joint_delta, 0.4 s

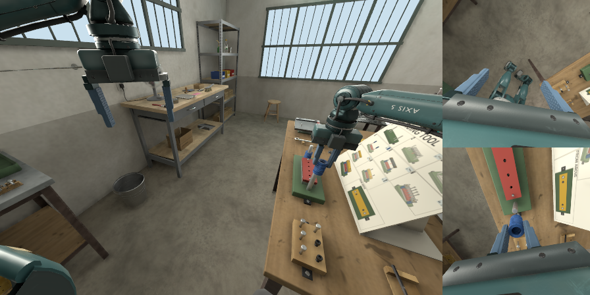R joints 110 29 -112 66 -69 87 44, 576 -215 173, 0 1 -100, -18 -98 -1, 30. L joints 148 51 -113 101 -52 107 -104, 368 257 361, 1 0 -100, 46 -89 0, 110. Torso joints 373. Base. Camera 116 21 473, 83 20 -53, 23 -97 0

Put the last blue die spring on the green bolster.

R476473501434497499464470 B500500500
